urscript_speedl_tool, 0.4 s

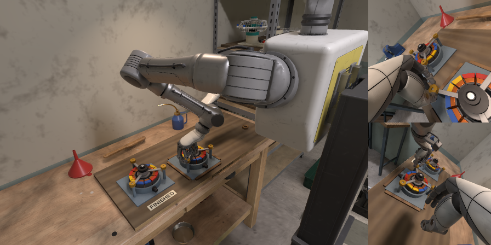R 110 538 1025, 0 100 0, -80 0 -60, 40, tips 14 22 134, 25 79 136, 6 79 135, -11 44 71. L -10 603 785, 0 100 0, 93 0 38, 16, tips 16 -33 134, 27 -68 135, 6 -64 135, -11 -47 60. Base. Camera 709, -2 47 88, 100 4 0

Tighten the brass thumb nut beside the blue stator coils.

speedl(in_tool([-0.001, 0.000, 0.001, 0.00, 0.00, 0.00]), a=5) # right
rq_move(157) # right
set_thumb([0.000, 0.000, 0.000]) # right
set_index([0.000, 0.000, 0.000]) # right
set_middle([0.000, 0.000, 0.000]) # right
set_ring([0.000, 0.000, 0.000]) # right
speedl(in_tool([0.000, -0.001, 0.002, 0.01, 0.02, -1.70]), a=5) # left
rq_move(207) # left
set_thumb([-0.001, 0.010, -0.001]) # left
set_index([0.001, -0.010, 0.001]) # left
set_middle([-0.001, -0.009, 0.001]) # left
set_ring([0.000, 0.000, 0.000]) # left
set_base([0.000, 0.000, 0.000])
